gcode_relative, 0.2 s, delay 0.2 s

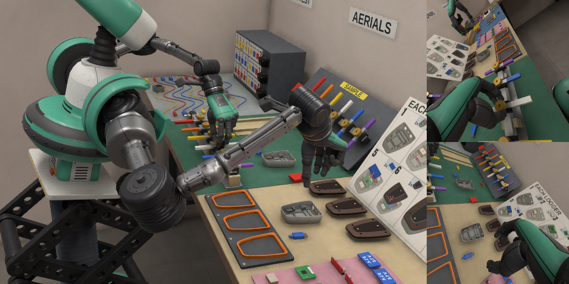R 398 -497 174, 0 0 -100, 91 41 0, 50, tips 15 14 125, 24 79 125, 7 80 125, -10 41 66, -21 40 59. L 405 -60 72, 0 1 -100, -4 100 1, 16, tips 16 -32 124, 24 -63 126, 6 -62 125, -10 -42 56, -22 -42 51. Base. Camera -244 -1181 670, 45 79 -42, 88 -48 4

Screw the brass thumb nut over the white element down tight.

T1 G91 G1 X0.0 Y0.0 Z0.0 A0.0 B0.0 C0.0 S50.4
T2 G91 G1 X0.0 Y-0.4 Z-0.2 A-0.1 B0.0 C-24.8 S1.3
